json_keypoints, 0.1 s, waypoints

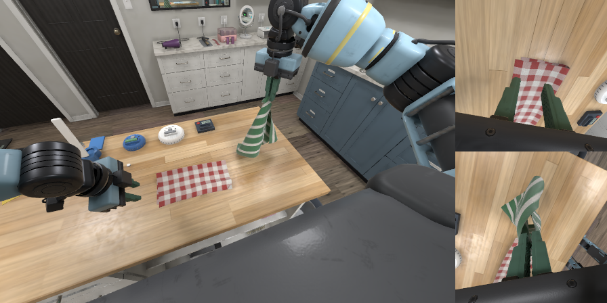R 536 -313 1131, 0 -1 -100, -83 -55 1, 5. L 437 144 980, 26 -21 -94, 96 0 26, 30. Base. Head -20 48. Camera 143 -27 1390, 63 -23 -74, -34 -94 0
{"right": {"points": [535.9, -311.5, 1251.1, 546.1, -305.8, 1131.1, 525.4, -319.5, 1131.2]}, "left": {"points": [406.0, 168.8, 1092.9, 460.9, 144.0, 986.1, 412.7, 144.2, 973.0]}, "base": [0.0, 0.0, 0.000], "head": [-0.349, 0.839]}

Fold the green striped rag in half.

{"right": {"points": [511.1, -269.9, 1308.5, 519.9, -261.8, 1188.4, 502.7, -278.9, 1188.5]}, "left": {"points": [405.6, 168.5, 1092.9, 460.7, 143.7, 986.2, 412.6, 143.9, 973.0]}, "base": [0.0, -0.1, 0.000], "head": [-0.348, 0.839]}
